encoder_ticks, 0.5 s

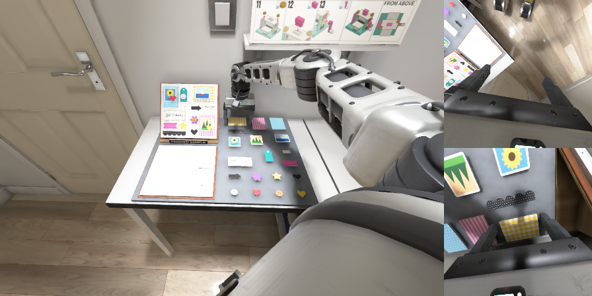R joints 84 43 -110 42 -74 71 -146, 553 -441 837, 0 0 -100, 60 80 0, 93. L joints 144 26 -112 89 -43 97 -124, 388 110 1228, 0 0 -100, 0 100 0, 110. Torso joints 413. Base. Head -35 46. Camera 106 -46 1287, 57 -40 -72, -57 -82 0
3004,2533,796,2524,1201,2852,389,93,3689,2346,771,3055,1558,3156,634,110,413,0,0,2048,1651,2573

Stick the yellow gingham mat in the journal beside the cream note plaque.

2996,2529,798,2518,1202,2847,386,93,3689,2346,771,3055,1558,3156,634,110,413,0,0,2048,1651,2573
